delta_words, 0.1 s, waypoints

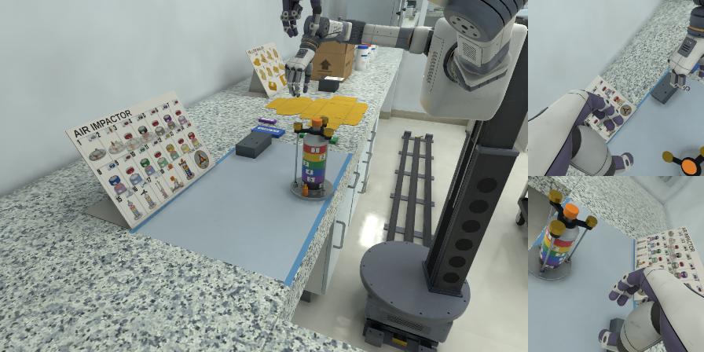R 126 304 1135, 0 100 0, -62 0 -78, 42, tips 15 18 125, 24 75 125, 6 75 125, -10 40 66, -22 39 59. L 97 91 906, 0 100 0, 74 0 -67, 40, tips 15 -19 124, 24 -74 125, 6 -74 125, -10 -40 66, -21 -39 60. Base. Camera 567, 0 49 87, 100 0 0

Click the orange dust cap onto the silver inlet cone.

done
